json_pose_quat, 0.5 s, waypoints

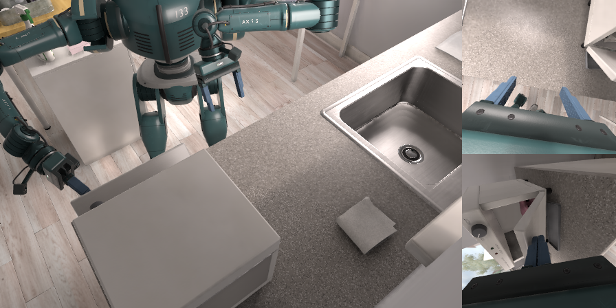R 601 -196 139, 56 69 -45, -29 -34 -89, 0. L 363 158 184, 37 18 -91, 44 -90 0, 88. Base. Camera 1064 92 848, -61 7 -79, 13 99 -2
{"right": {"position": [0.601, -0.196, 0.139], "rotation": [0.496, -0.800, 0.290, -0.172], "gripper": 0.000}, "left": {"position": [0.363, 0.158, 0.184], "rotation": [0.049, -0.952, -0.221, -0.207], "gripper": 0.088}, "base": [0.000, 0.000, 0.000]}

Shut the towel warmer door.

{"right": {"position": [0.656, -0.168, 0.177], "rotation": [0.514, -0.769, 0.319, -0.208], "gripper": 0.005}}
